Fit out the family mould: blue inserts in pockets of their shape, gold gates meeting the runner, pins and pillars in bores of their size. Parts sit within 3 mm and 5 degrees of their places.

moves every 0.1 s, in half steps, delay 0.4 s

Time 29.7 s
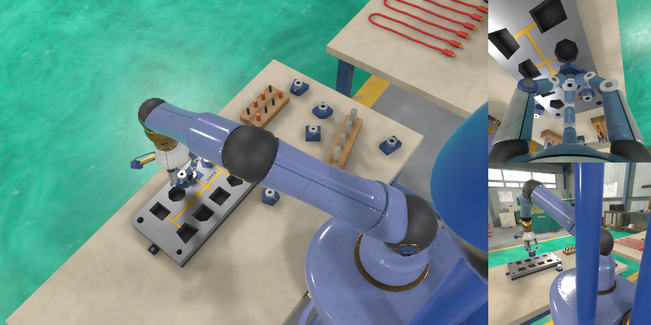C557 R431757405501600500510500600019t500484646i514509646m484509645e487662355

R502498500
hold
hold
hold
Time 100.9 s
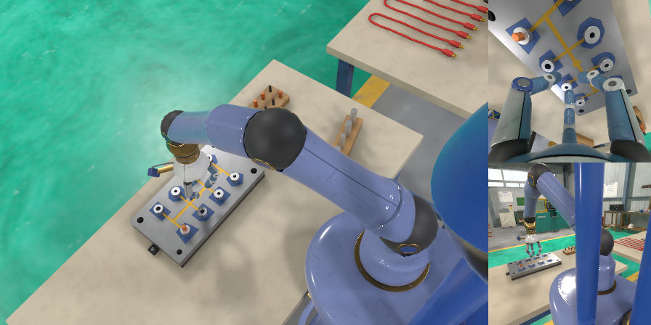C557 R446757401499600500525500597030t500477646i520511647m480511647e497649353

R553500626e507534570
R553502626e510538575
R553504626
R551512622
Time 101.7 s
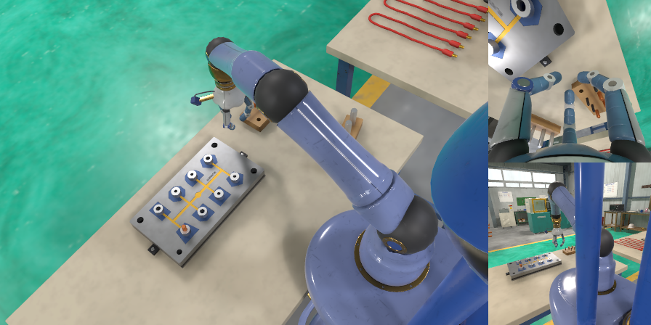C557 R469758454500600499525501597030t500477646i520511647m480511647e501661384

R501508508
hold
hold
hold
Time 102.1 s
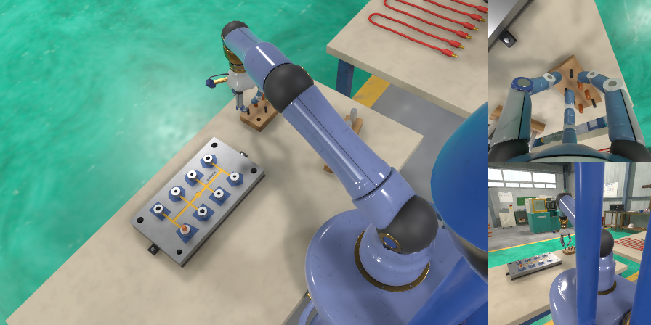C557 R477762470500600499525501597030t500477646i520511647m480511647e505672398

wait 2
R500508498t500504500i496497500m505498500
R500518498
R500524498i496497500
R500524500t500504501i495497500m505497500
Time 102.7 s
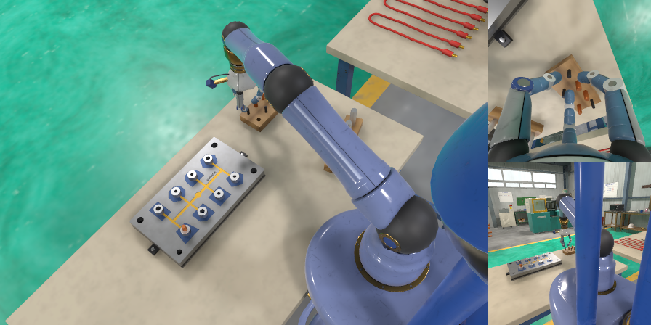C557 R476763470500600500525500597030t500477646i520511647m480511647e505673398

R502520500t500504501i495498500m504497500
R500514500t500504500i495498500m504497500
R500506500t500506500i495497500m505497500
Rt500506500i495497500m505497500
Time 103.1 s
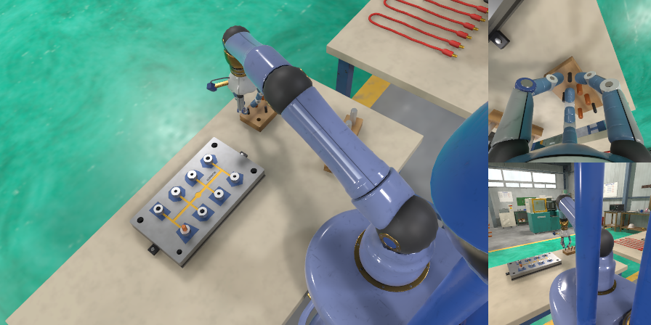C557 R476767470500600500525500597021t500481646i516509647m484509647e504674399

Rt500505500i495497500m505497500
Rt500506500i495497500m503499500
R500490500t500503499i496498498m504498498
R500478500t500507495i490494493m510494493
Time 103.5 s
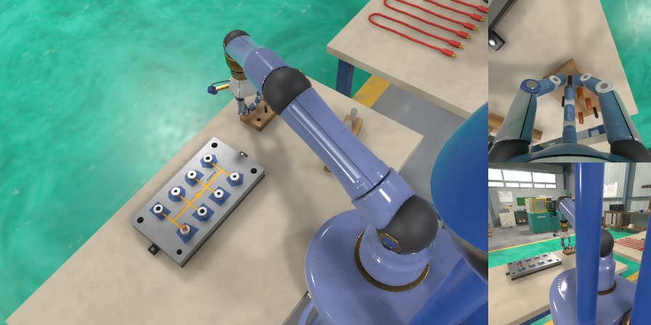C557 R476769470500600500525500597009t500487647i510506647m489506647e504676399

R500450498t500511493i484491489m517491489
R497428493t500513492i483490488m518490488
R482430475500498500500m517491489
R465446452500494500500
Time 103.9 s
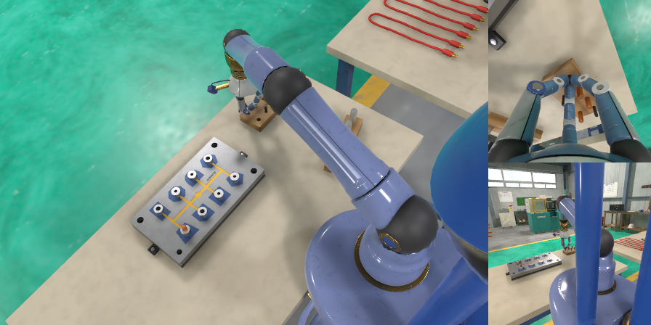C557 R476768470500600500525500597005t500490648i509505648m490505648e504675399

R444470422500490498500
R429488401498490498500
R420498390498488500500
R421500388498488500500
